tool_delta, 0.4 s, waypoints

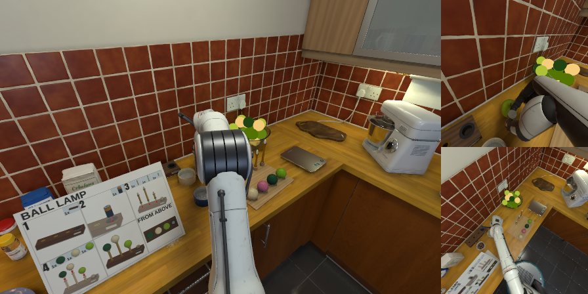R -116 567 888, -40 90 15, 43 3 90, 9, tips 21 45 176, 23 85 178, 9 64 89, -14 61 79, -31 59 72. Base. Head -42 32. Camera 1631, 0 53 85, 100 0 0

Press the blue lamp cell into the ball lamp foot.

R550501544512502471491t503521494i502481493m500500500r500500500l501500500 B500500500
